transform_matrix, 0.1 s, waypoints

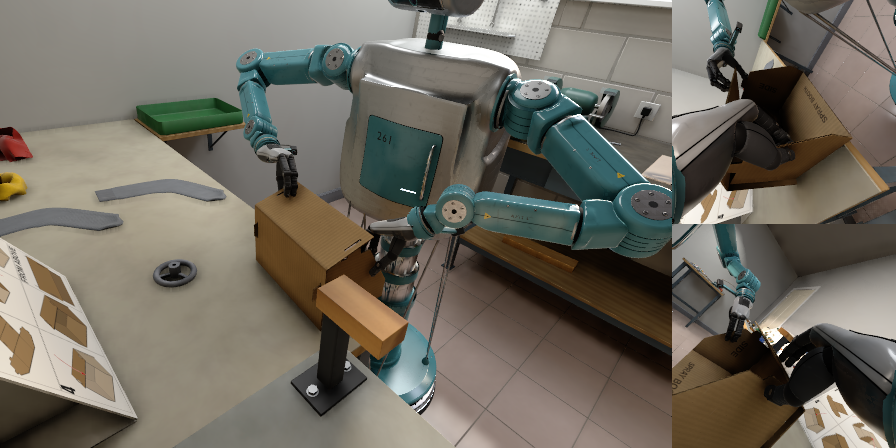R 356 -152 176, 35 56 -75, 34 67 66, 43, tips 15 18 124, 20 74 125, 4 76 125. L 361 98 100, 38 -9 -92, 9 99 -6, 0, tips 12 -39 124, 20 -50 125, 3 -53 124. Base. Camera 942 394 588, -71 -48 -52, -61 79 9
right matrix: -0.873 0.342 0.349 0.356 0.487 0.667 0.564 -0.152 -0.040 0.662 -0.749 0.176; gripper: 0.043; thumb: 0.015 0.018 0.124; index: 0.020 0.074 0.125; middle: 0.004 0.076 0.125
left matrix: -0.919 0.088 0.384 0.361 0.059 0.994 -0.088 0.098 -0.390 -0.059 -0.919 0.100; gripper: 0.000; thumb: 0.012 -0.039 0.124; index: 0.020 -0.050 0.125; middle: 0.003 -0.053 0.124
base: 0.000 0.000 0.000

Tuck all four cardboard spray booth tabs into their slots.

right matrix: -0.876 0.343 0.340 0.356 0.481 0.676 0.557 -0.152 -0.038 0.652 -0.758 0.174; gripper: 0.041; index: 0.021 0.072 0.125; middle: 0.004 0.075 0.125
left matrix: -0.923 0.086 0.374 0.362 0.060 0.995 -0.080 0.101 -0.379 -0.052 -0.924 0.090; thumb: 0.018 -0.066 0.111; index: 0.019 -0.031 0.115; middle: 0.005 -0.046 0.120
